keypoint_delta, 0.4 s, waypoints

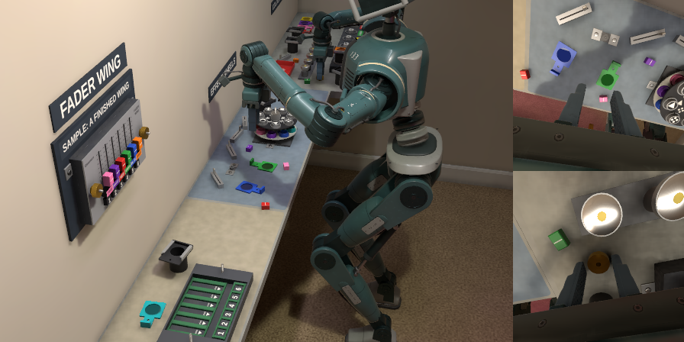R 242 1000 2321, 0 100 0, 23 0 97, 36. L -9 861 1651, 0 100 0, 18 0 98, 36. Base. Camera 1885, 0 53 85, 100 0 0

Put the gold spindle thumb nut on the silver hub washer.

R500506501500500500500500500 B500500500
